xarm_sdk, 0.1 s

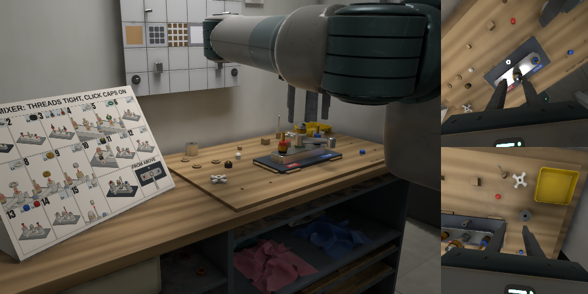R 676 -329 117, -3 0 -100, 2 -100 0, 45. L 592 -151 149, 0 0 -100, -45 -89 0, 40. Base. Camera -225 639 398, 81 -50 -29, -53 -85 0
right.set_servo_cartesian([676.2, -328.5, 116.7, -179.9, 1.8, 1.0])
right.set_gripper_position(299)
left.set_servo_cartesian([592.1, -151.4, 148.9, -180.0, -0.1, -26.6])
left.set_gripper_position(266)
base.move(0.0, 0.0, 0.0)

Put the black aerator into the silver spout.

right.set_servo_cartesian([615.3, -322.6, 122.4, -179.6, 13.9, -16.5])
left.set_servo_cartesian([607.7, -99.2, 158.9, -179.9, -0.1, -20.1])
base.move(-0.1, 0.1, 0.0)
